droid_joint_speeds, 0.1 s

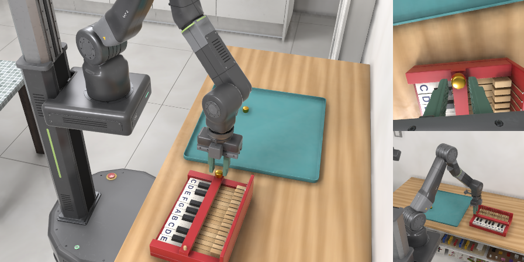R joints 27 49 87 0 44 -108, 481 -290 86, 0 0 -100, 99 -15 0, 28. Torso joints 483. Base. Camera 610 -1197 965, -16 76 -63, 98 20 -1

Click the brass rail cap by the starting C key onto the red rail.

[-0.01, -0.01, -0.02, 0.00, 0.03, 0.01, 0.74, 0.000, 0.000, 0.000, 0.00]
